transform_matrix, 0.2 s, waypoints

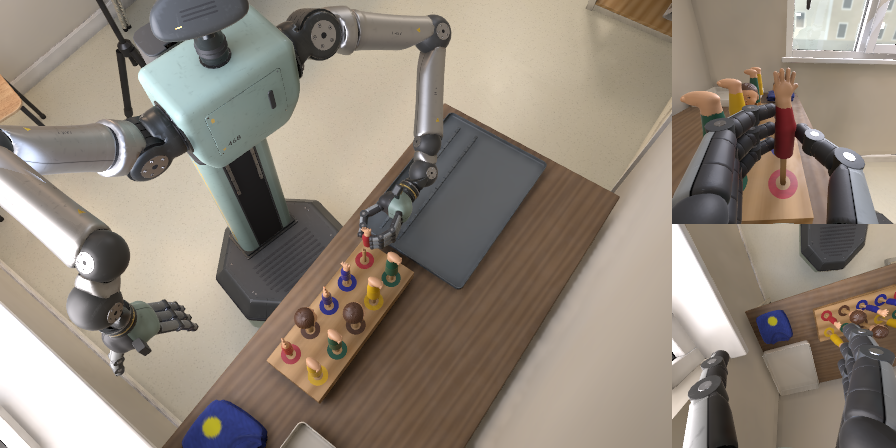R 431 -441 462, 0 0 -100, 0 100 0, 126, tips 0 -75 145, 23 74 147, 0 74 147, -23 74 147. L 433 89 167, 18 -98 -3, -98 -17 -5, 19, tips 0 20 145, 23 -17 146, 0 -17 146, -23 -16 147. Base. Camera 882 -292 1454, -37 24 -90, 64 76 -6
right matrix: -1.000 0.001 -0.002 0.431 0.001 1.000 0.000 -0.441 0.002 0.000 -1.000 0.462; gripper: 0.126; thumb: 0.000 -0.075 0.145; index: 0.023 0.074 0.147; middle: 0.000 0.074 0.147; ring: -0.023 0.074 0.147
left matrix: -0.049 -0.983 0.177 0.433 -0.039 -0.175 -0.984 0.089 0.998 -0.055 -0.030 0.167; gripper: 0.019; thumb: 0.000 0.020 0.145; index: 0.023 -0.017 0.146; middle: 0.000 -0.017 0.146; ring: -0.023 -0.016 0.147
base: 0.000 0.000 0.000

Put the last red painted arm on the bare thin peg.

left matrix: -0.019 -0.976 0.219 0.434 0.004 -0.219 -0.976 0.077 1.000 -0.018 0.008 0.164; gripper: 0.005; thumb: 0.000 0.008 0.140; index: 0.023 -0.010 0.144; middle: 0.000 -0.010 0.144; ring: -0.023 -0.008 0.144
